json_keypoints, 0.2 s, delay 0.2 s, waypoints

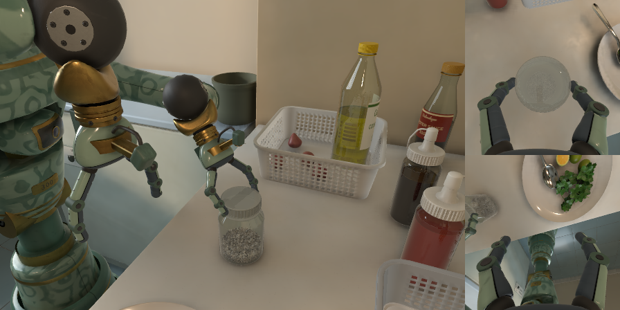R 450 -153 193, 0 0 -100, -24 -97 0, 75, tips 0 -43 96, 0 43 97. L 504 20 102, 58 -19 -79, -32 -95 0, 58, tips 0 35 96, 0 -34 97. Camera 657 -338 392, -36 80 -48, 91 40 -2
{"right": {"points": [450.1, -153.0, 312.9, 461.5, -107.3, 192.7, 438.2, -199.6, 193.1], "thumb": [0.0, -43.2, 96.4], "index": [0.0, 42.8, 96.6]}, "left": {"points": [433.6, 43.3, 197.2, 491.2, -16.7, 102.3, 515.8, 57.3, 102.5], "thumb": [0.0, 35.2, 96.1], "index": [0.0, -33.7, 96.5]}}

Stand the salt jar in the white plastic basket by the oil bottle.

{"right": {"points": [450.0, -153.6, 313.7, 461.4, -107.9, 193.5, 438.0, -200.4, 193.9], "thumb": [0.0, -43.2, 96.5], "index": [0.0, 43.5, 96.4]}, "left": {"points": [432.5, 42.8, 197.6, 493.7, -8.0, 103.0, 512.3, 48.1, 103.4], "thumb": [0.0, 2.5, 88.2], "index": [0.0, 11.7, 77.1]}}
